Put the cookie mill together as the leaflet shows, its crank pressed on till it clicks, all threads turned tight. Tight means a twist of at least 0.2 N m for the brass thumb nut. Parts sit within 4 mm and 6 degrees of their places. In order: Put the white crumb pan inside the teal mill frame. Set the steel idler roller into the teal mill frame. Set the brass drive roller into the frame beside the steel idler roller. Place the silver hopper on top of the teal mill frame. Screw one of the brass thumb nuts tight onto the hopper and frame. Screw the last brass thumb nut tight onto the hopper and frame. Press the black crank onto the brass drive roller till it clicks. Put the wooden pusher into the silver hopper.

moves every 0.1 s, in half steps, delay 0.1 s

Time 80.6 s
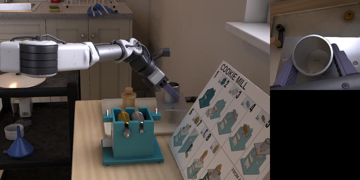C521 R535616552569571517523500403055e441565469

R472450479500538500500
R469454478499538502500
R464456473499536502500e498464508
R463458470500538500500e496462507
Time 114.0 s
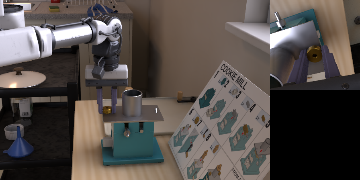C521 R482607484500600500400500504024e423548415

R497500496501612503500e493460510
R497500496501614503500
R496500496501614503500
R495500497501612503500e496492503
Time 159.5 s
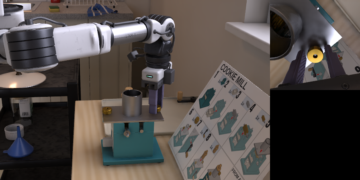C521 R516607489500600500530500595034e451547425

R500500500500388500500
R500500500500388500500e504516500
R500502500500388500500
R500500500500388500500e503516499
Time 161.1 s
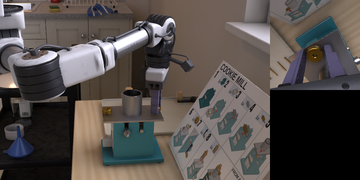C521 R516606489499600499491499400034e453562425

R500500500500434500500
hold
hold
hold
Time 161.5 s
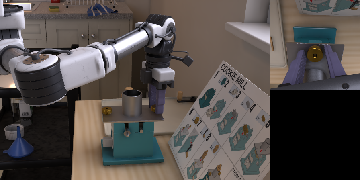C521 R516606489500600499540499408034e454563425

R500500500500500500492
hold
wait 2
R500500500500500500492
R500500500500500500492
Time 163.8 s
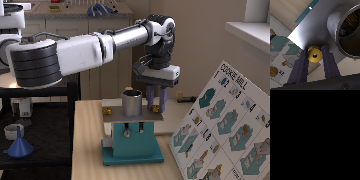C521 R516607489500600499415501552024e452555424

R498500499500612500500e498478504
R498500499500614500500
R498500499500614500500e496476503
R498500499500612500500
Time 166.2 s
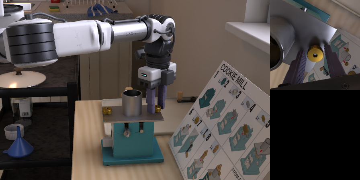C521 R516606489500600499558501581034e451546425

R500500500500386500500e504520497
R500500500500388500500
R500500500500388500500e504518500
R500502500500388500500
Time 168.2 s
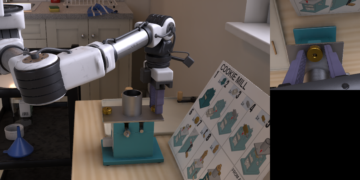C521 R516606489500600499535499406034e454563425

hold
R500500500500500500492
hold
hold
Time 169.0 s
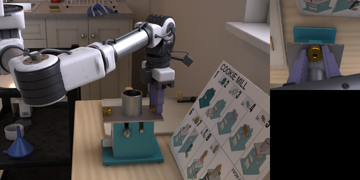C521 R516607489500600499540499408025e454563425

hold
R500500500500500500492
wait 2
R500500500500544500500
R500500500500590500500e498492499
R500500500500608500500
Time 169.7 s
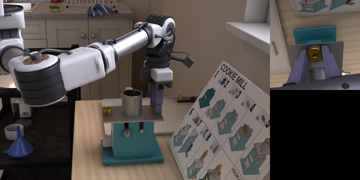C521 R516607489500600499518499402025e454564425

R500500500500608500500e496484498
R500500500500608500500
R500500500500608500500e496488498
R501500498500608500500
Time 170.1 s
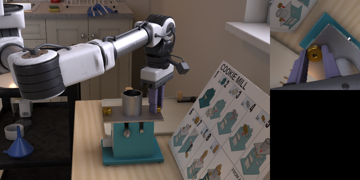C521 R516607489500600499442499419025e453561425

R501500498500608500500e495486497
R501500498500610500500
R498500499498610499500e499482502
R500500500500608500500
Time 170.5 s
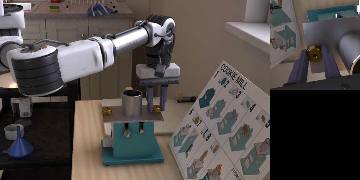C521 R516607489500600499401500486024e453558424

R498500499500608500500e497482501
R498500499500608500500
R498500499500610500500e496480500
R500500500500610500500
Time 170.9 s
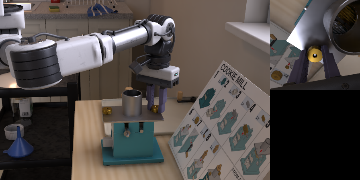C521 R516607489500600499422501562024e452555424

R500500500500608500500e498476504
R500500500500608500500
R498500499500608500500
R498498499500608500500e496478503
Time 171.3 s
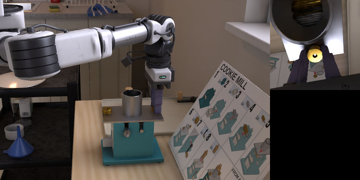C521 R516607489500600499491501600024e452551425

R498498499500610500500
R500498500500610500500e495474502
R500498500500610500500
R500498500500610500500e496474504
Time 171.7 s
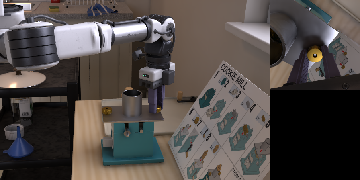C521 R516607489500600499565501576024e451546426

R500498500500604500500
R499500497500566500492
R498500499500526500500
hold
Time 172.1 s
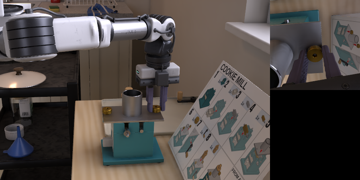C521 R516607489500600499596500527026e450542426

hold
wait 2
R498500499500542500500e496484503
R498500499500578500500
R498500499500558500500
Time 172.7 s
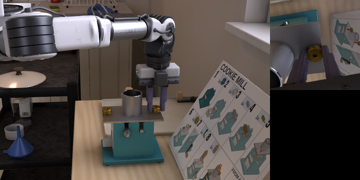C521 R516607489500600499599500514025e450541427

R498500499500522500500
R498500499500506500500
hold
hold
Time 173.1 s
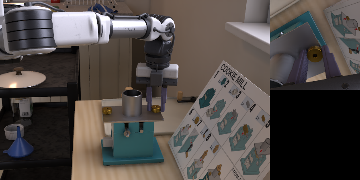C521 R516607489500600499599500489026e450539427

R498500499499544502500e499482506
R498500499500578500500
R498500499500560500500
hold
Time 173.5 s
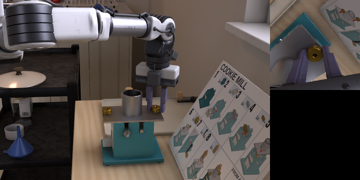C521 R516607489500600499592499461027e450537428

hold
R500500500500502500500
hold
hold
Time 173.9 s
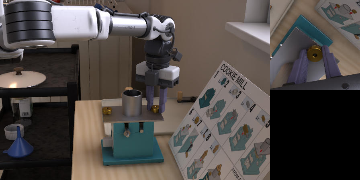C521 R516607489500600499588499452026e449536428

R500500500500500500510
R500500500500500500508
hold
hold
R500500500500492500500
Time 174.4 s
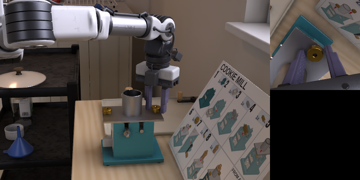C521 R516607489500600499587499451034e449536428

R500500500500456500500e503506499
R500498500500418500500
R500498500500398500500
R500502500500394500500e504528493
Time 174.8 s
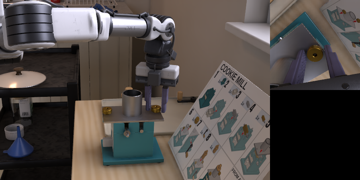C521 R516606489500600499598500481034e450538427

R500502500500394500500
R500500500500396500500e503522495
R500500500500396500500
R500500500500394500500
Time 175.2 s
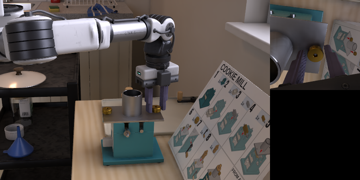C521 R516607489500600499583500556034e450544426

R499500502500394500500e504520497
R500500500498394499500
R500500500498394499500
R500500500499396502500e506516501
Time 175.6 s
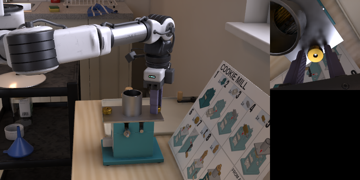C521 R516607489500600499519501598034e451549425

R500500500499396502500
R500500500500394500500e503516499
R500500500500394500500
R500500500500402500500e503516499
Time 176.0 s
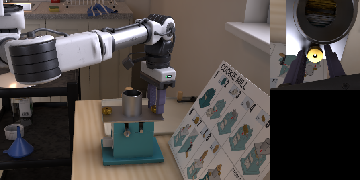C521 R516607489500600499444501583034e452553425

R500502500500438500500
hold
R500500500
R500500500500500500492
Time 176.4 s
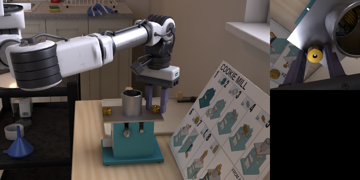C521 R516607489500600499412500548034e452556424

hold
hold
hold
R500500500500500500492
hold
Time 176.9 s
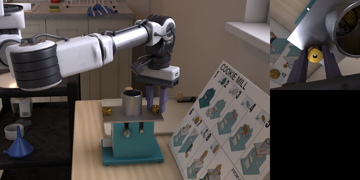C521 R516607489500600499412500548026e452556424

hold
hold
R500500500500542500500e501490503
R500500500500578500500
R500500500500560500500
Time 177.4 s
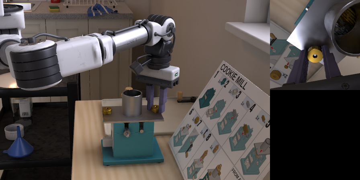C521 R516607489500600499419500558025e452555424

R500500500500524500500
hold
hold
R500500500500544500500e499488502
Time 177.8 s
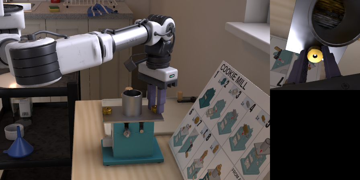C521 R516607489500600499436501577026e452554425

R500500500500580500500
R500500500500560500500
R500498500500524500500
hold
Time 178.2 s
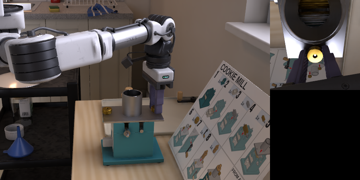C521 R516607489500600499468501595026e452552425

hold
hold
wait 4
R500498500500542500500e497486501
R500498500500578500500
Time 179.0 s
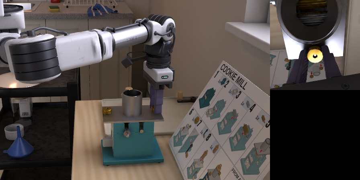C521 R516607489500600499474501597026e452552425

R498498499500560500500
hold
hold
hold
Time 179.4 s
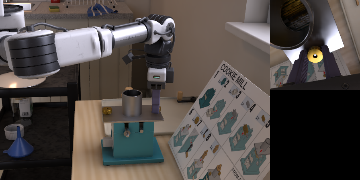C521 R515607489500600499508501600025e451550425

R501498498500544500500e497486501
R501498498500580500500
R501498498498562499500
hold
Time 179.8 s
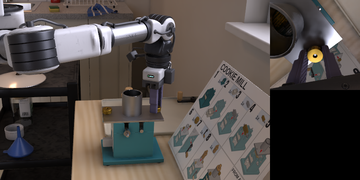C521 R516606489500600499541501591027e451548425

R499500497500506500500
hold
hold
R499500497500542500500e496488500
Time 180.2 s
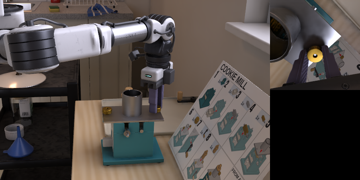C521 R516606489500600499545501589026e451548425

R499500497500578500500
R499500497500560500500
hold
hold
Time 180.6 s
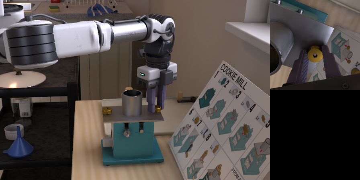C521 R516606489500600500575500567026e451546425

hold
R499500497499546502500e498482504
R499500497499580502500
R499500497498562499500
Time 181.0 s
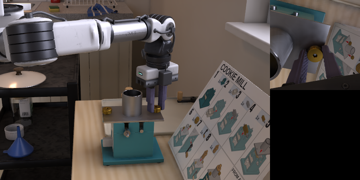C521 R516606489500600500587500549027e450544426

hold
hold
hold
R498500499499500502510
R498500499499500502509
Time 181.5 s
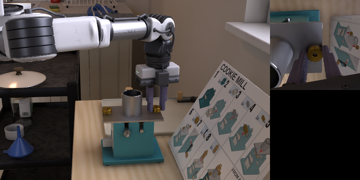C521 R516606489500600499594500533026e450542426

hold
R498500499500500500500
hold
hold
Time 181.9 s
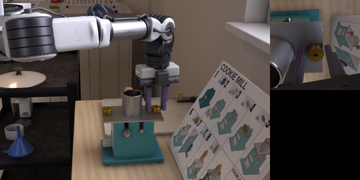C521 R515606489500600499594500533035e450542426

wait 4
R500502500
hold
hold
hold
R500490500
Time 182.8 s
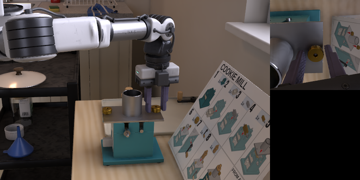C521 R516607489500600499594500533035e450542426

R502478501
R504460506
R509448518e510472516
R518446540e528468530
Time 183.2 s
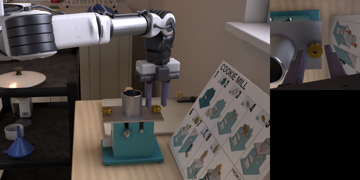C521 R516602489500600499594500533035e450541427

R527454563500498500503e548474542
R535470581e564484555
R541486592502498501500e573492564
R543500598e574498571
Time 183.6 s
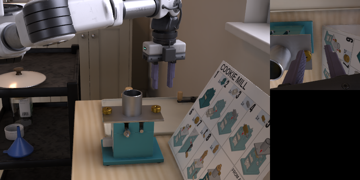C521 R521592502500600499594500534035e460535435

R544508599500498500504e572502575
R542514599500496500500e567508576
R543518598
R543520598501498498500
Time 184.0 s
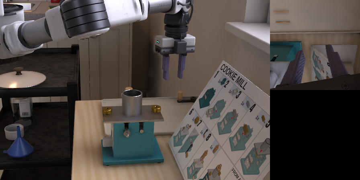C521 R530593523499600499594501535039e475536451

R543522598501498498500
R542526595501496498500e547520589
R543530593e540520590
R541534592501498498500e536526592
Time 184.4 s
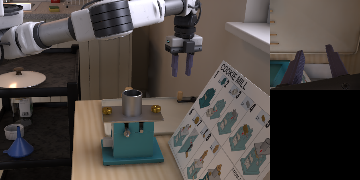C521 R540598544499600499593501537039e487540470

R541536592501498498500e532530597
R541540592501496498500e526534600
R540546590e521538605
R540552585501498498500
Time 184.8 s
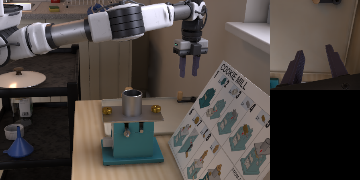C521 R548605564499600500592501539039e494546491

R536558579501498498500
R531564567
R524564555499498497500
R517552533
